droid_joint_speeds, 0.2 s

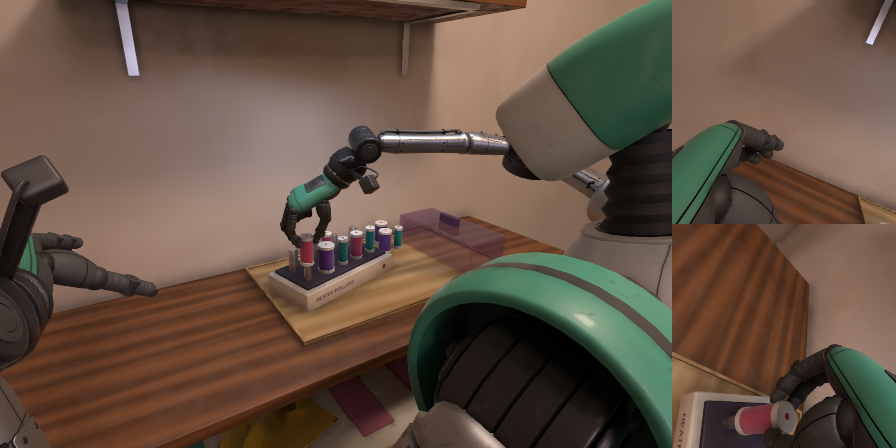R joints 121 24 -97 87 93 -53 -4, 596 44 149, 25 -10 -96, 42 91 2, 19, tips 15 29 124, 24 64 125, 6 63 125, -10 43 56, -22 42 51. L joints 25 37 52 121 79 -88 41, 450 409 260, 49 -73 -48, -87 -43 -24, 96, tips 15 12 123, 21 -106 124, 4 -106 125, -13 -107 122, -28 -104 102. Torso joints 170. Base. Camera -8 452 452, 73 -59 -35, -63 -78 -1

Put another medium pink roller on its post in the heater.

[-0.14, 0.02, -0.08, 0.10, -0.20, 0.15, 0.11, 0.95, 0.000, 0.000, 0.000, 0.000, 0.000, 0.000, 0.000, 0.000, 0.000, 0.000, 0.000, 0.000, 0.000, 0.000, 0.000, 0.00, 0.00, 0.01, 0.00, 0.00, 0.00, 0.00, 0.00, 0.000, 0.000, 0.000, 0.000, 0.000, 0.000, 0.000, 0.000, 0.000, 0.000, 0.000, 0.000, 0.000, 0.000, 0.000, 0.000, 0.000, 0.000, 0.00]
